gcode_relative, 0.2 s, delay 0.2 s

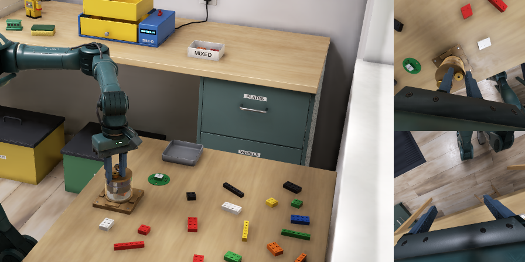R 341 -239 165, 0 0 -100, 0 100 0, 110. L 540 133 105, 0 1 -100, -54 -84 -1, 28. Base. Camera 1274 -1007 946, -36 81 -46, 90 43 5

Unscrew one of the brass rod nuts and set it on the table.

T2 G91 G1 X-2.7 Y-1.1 Z0.1 A0.0 B0.2 C-25.4 S35.8
